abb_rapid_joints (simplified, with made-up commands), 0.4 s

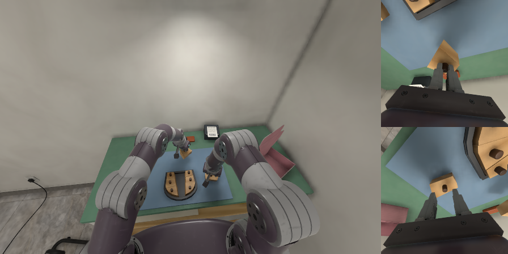R joints -7 10 70 84 96 -9 -66, 418 -179 101, 27 -12 -95, 41 91 0, 40. L joints -21 53 22 63 10 22 -18, 590 -31 132, 29 -18 -94, 52 86 -1, 14. Torso joints 813. Base. Camera 26 -10 873, 72 -8 -69, -11 -99 0
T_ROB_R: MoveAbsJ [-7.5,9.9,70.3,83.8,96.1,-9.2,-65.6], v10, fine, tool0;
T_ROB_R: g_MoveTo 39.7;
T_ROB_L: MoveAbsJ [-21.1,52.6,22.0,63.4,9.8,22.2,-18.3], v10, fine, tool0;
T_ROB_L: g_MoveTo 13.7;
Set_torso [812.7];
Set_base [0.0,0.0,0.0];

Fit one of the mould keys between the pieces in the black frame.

T_ROB_R: MoveAbsJ [-7.7,9.6,70.9,83.4,95.8,-9.3,-65.3], v10, fine, tool0;
T_ROB_L: MoveAbsJ [-27.9,34.8,40.1,73.0,-35.7,17.2,63.4], v200, fine, tool0;
T_ROB_L: g_MoveTo 0.0;
Set_base [-0.1,-0.1,0.0];
